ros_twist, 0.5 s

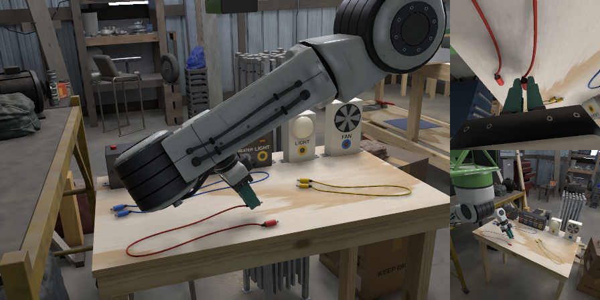R 693 83 865, 6 -48 -87, 99 13 0, 13. Base. Camera -174 363 1318, 91 -23 -33, -26 -96 -5

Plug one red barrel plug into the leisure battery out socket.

twist: {linear: {x: 0.181, y: 0.177, z: 0.048}, angular: {x: -0.01, y: -0.01, z: 1.26}}
gripper: {position: 0.000}
cmd_vel: {linear: {x: 0.000, y: 0.000}, angular: {z: 0.000}}
